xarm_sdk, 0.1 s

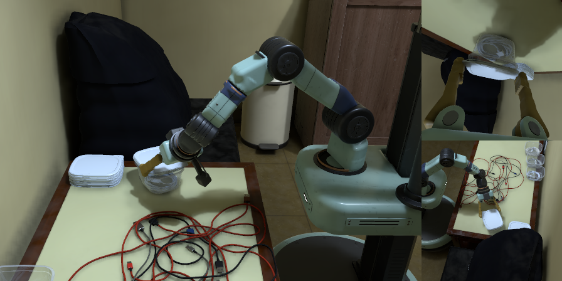R 453 -63 74, 37 -61 -70, 86 51 0, 98. Camera 386 882 627, -4 -89 -46, -100 3 3
arm.set_servo_cartesian([453.1, -63.3, 73.9, 179.7, 45.2, 120.5])
arm.set_gripper_position(836)

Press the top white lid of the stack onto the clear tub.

arm.set_servo_cartesian([453.1, -63.2, 70.9, 179.7, 45.2, 120.6])
arm.set_gripper_position(765)
